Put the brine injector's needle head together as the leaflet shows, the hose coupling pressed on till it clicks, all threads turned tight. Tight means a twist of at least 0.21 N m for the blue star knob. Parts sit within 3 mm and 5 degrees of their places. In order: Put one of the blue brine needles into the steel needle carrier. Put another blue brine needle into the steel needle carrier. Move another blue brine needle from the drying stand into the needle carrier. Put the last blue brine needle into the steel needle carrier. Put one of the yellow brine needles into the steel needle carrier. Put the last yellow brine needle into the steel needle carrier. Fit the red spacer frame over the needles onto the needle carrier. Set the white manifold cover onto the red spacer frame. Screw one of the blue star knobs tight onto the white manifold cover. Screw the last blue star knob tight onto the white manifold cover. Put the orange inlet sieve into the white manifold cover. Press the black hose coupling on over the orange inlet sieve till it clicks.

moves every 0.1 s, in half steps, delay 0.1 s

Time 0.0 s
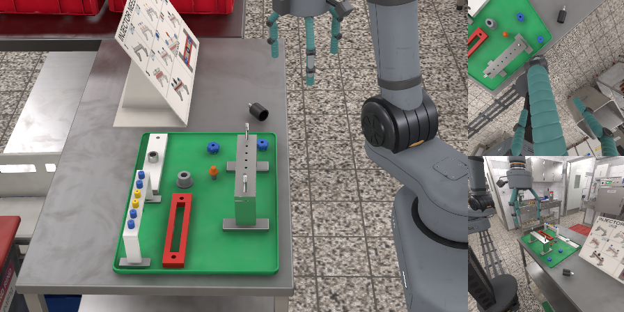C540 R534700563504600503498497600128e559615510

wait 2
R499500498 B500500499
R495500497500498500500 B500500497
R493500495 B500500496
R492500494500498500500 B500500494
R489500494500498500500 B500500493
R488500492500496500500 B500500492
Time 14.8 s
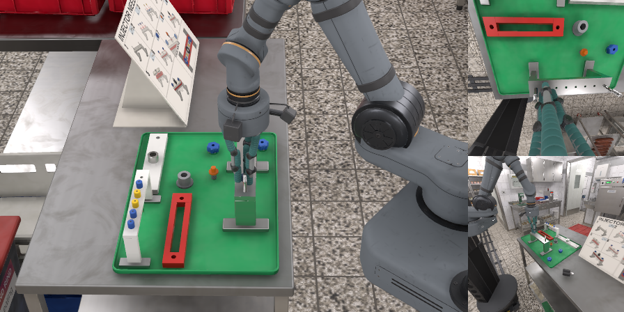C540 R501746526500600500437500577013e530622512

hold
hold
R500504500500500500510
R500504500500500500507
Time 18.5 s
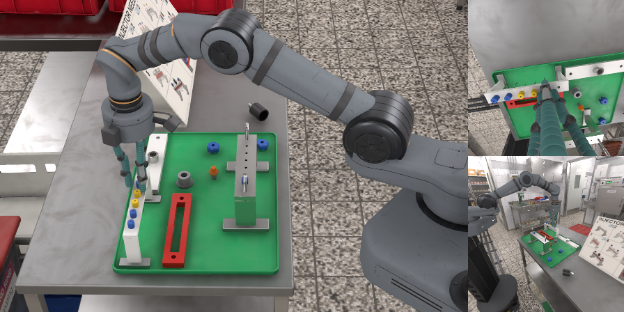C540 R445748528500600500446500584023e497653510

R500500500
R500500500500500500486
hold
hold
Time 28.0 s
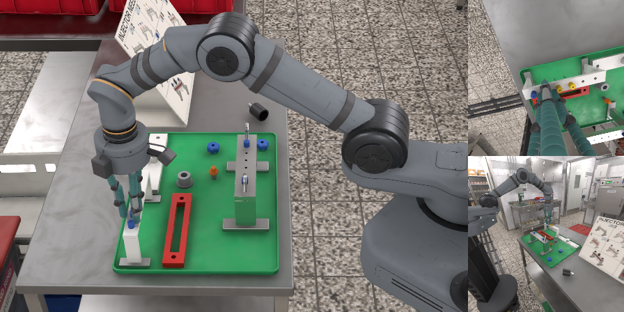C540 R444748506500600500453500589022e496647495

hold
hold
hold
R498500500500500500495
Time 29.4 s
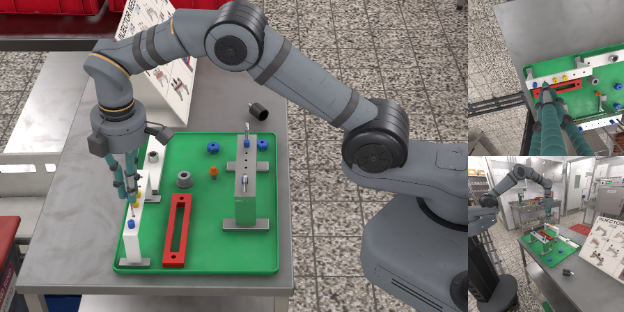C540 R444730506499600500453499589013e501640494

R519404509
R545428524500498498500
R572452541500496498500
R589480550500496498500
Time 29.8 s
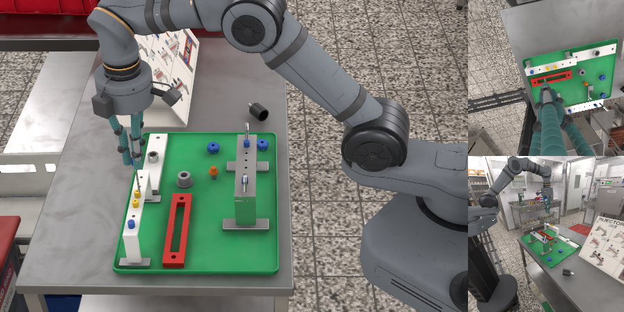C540 R453714511499600501452499588013e510630496

R593500552498496498500
R593512552498496498500e562464519
R591516552500496498500
R589516550500496498500
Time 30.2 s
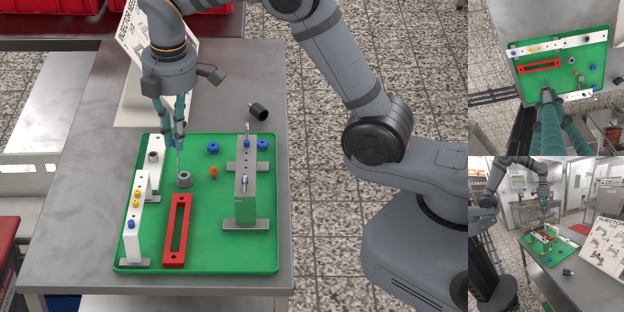C540 R473715522499600500449500586013e525622500

R591516550500494498500
R592518554
R589518552500496498500
R581516546500496498500
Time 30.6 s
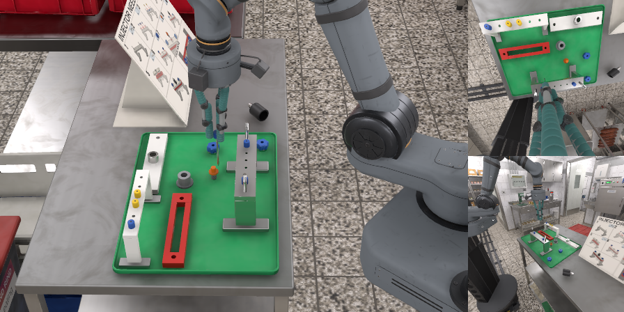C540 R492719533499600500446500584013e537618505

R569512538500496498500
R541508521
hold
R498500500
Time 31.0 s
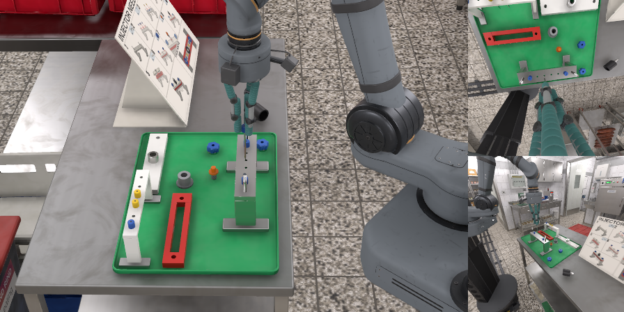C540 R502721539500600500445500584013e542616508

hold
R500502500
R500516500
R500528500
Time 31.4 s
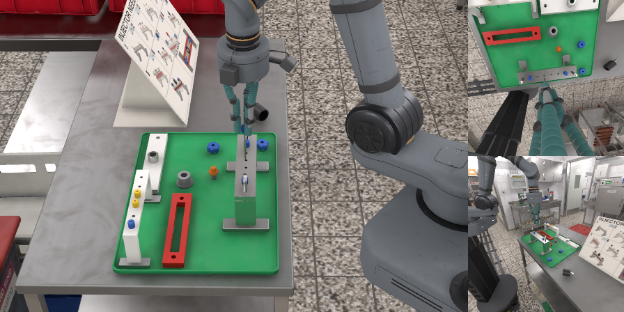C540 R502722538500600500445500583013e541617508

R498530502
R498528502
R500532500
R500538500
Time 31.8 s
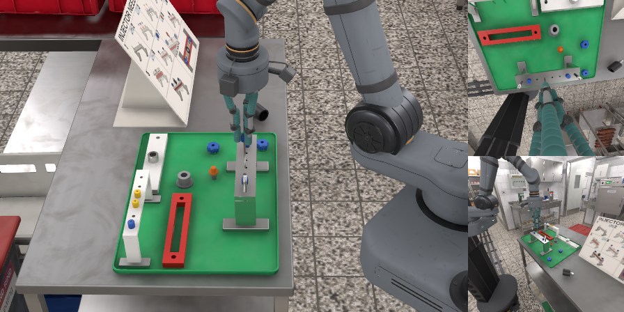C540 R501729539500600500445500583013e538618511

R500552500
R500562502
R502566502
R502556502
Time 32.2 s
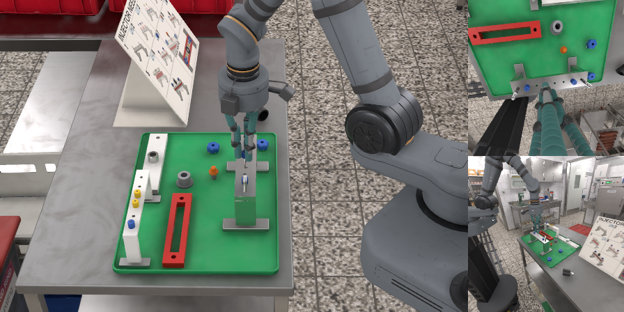C540 R502742539500600500445500583013e532623516

R502534500
hold
hold
hold
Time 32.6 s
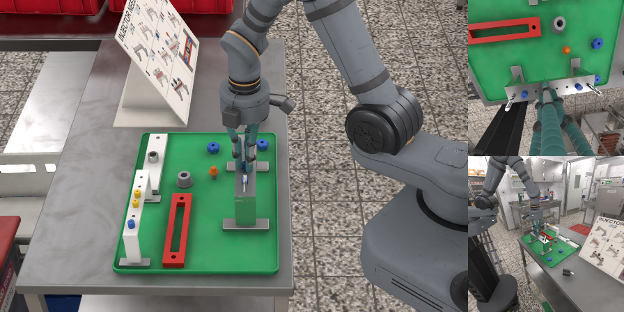C540 R502746539500600500445500584013e530624517

hold
R500500500500500500510
R500500500500500500507
hold
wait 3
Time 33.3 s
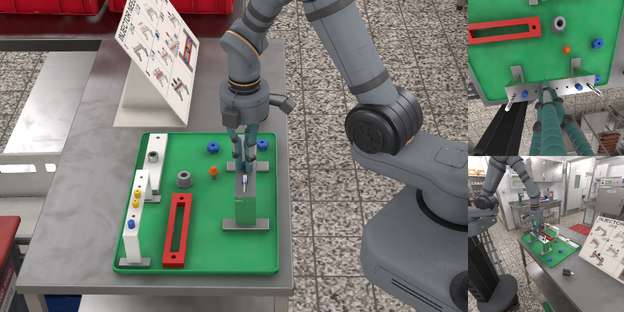C540 R502746539500600500445500584013e530624517

hold
hold
hold
hold
R494472497
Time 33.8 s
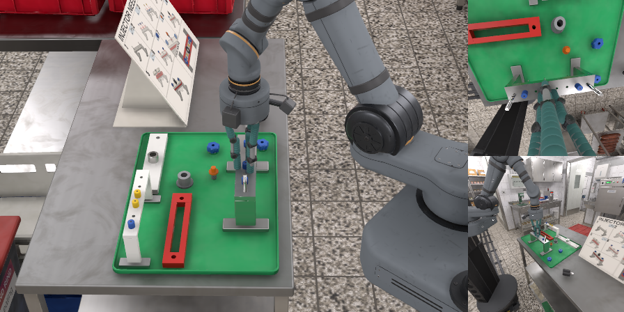C540 R502746539500600500445500583020e530624517

R484446489502500502503
R456450470509502516500
R427470453517504529500
R412486442517504531500
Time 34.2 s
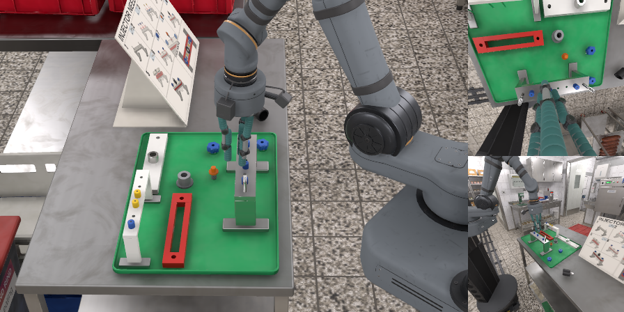C540 R493737533489599507447488584023e534619507

R410492442510504526500
R414496443501504516500
R416500443497504508500
R417502441495502503500
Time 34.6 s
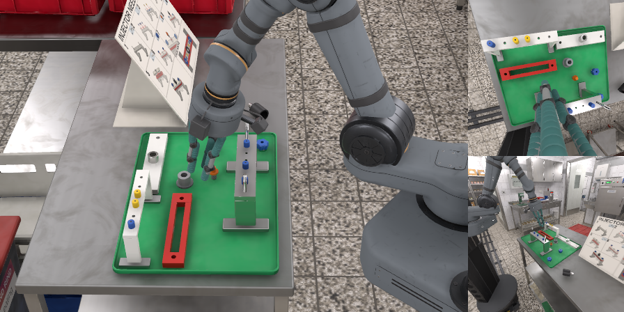C540 R475736521477597511452479585023e527620497

R417502441493502503500
R417502441493502503500
R418502443494504501500
R424506444492504488500
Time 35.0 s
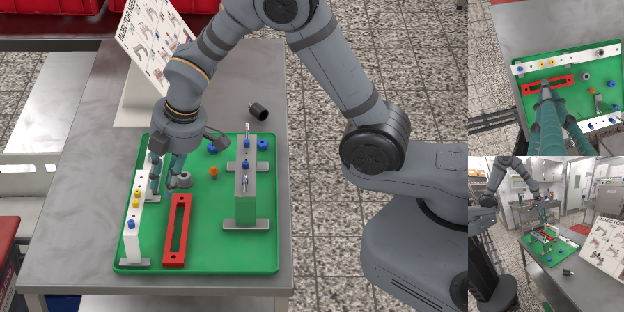C540 R457737508477597507454482587023e516625491

R430510447490502476500
R444514458491502470500
R462516471493502472500
R480512484495502483500
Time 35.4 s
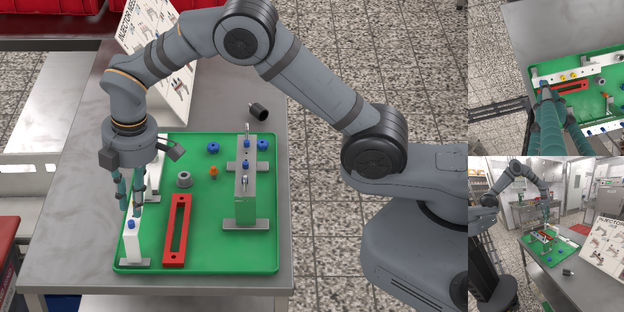C540 R445740499498600501453498588023e499640488

hold
hold
hold
hold
